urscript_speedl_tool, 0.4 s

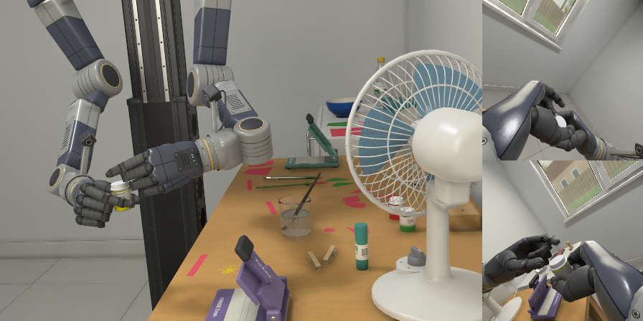R -216 295 1009, 90 21 -37, -31 -25 -92, 1, tips 23 33 122, 17 53 122, 7 46 60, -10 43 56, -22 42 51. L -225 235 1016, -90 27 34, 38 10 92, 24, tips 15 -20 124, 16 -73 125, 6 -43 75, -10 -40 66, -22 -39 60. Camera 462, -2 22 97, 100 8 0

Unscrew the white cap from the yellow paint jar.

speedl(in_tool([0.000, 0.000, 0.000, 0.01, -0.01, 0.00]), a=5) # right
rq_move(255) # right
set_thumb([0.000, 0.000, 0.000]) # right
set_index([0.000, 0.000, 0.000]) # right
set_middle([0.000, 0.000, 0.000]) # right
set_ring([0.000, 0.000, 0.000]) # right
set_little([0.000, 0.000, 0.000]) # right
speedl(in_tool([-0.030, 0.001, 0.021, -0.17, -0.03, -0.05]), a=5) # left
rq_move(191) # left
set_thumb([0.000, 0.000, 0.000]) # left
set_index([0.000, 0.000, 0.000]) # left
set_middle([0.000, 0.000, 0.000]) # left
set_ring([0.000, 0.000, 0.000]) # left
set_little([0.000, 0.000, 0.000]) # left
